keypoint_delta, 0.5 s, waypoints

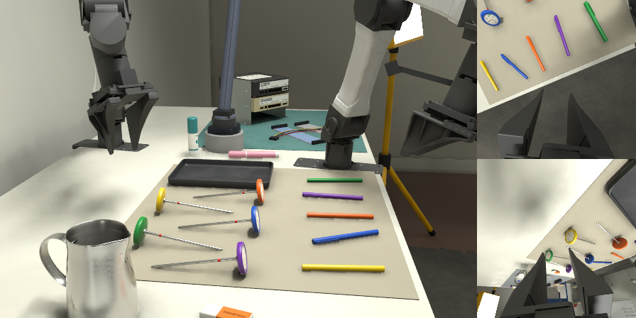R -212 251 882, 25 90 -34, 78 2 63, 43. L 297 248 841, -32 95 3, 67 20 72, 46. Camera 367, 0 30 95, 100 1 0

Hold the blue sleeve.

R587510457573466476525485501 L458505463438483492502492470
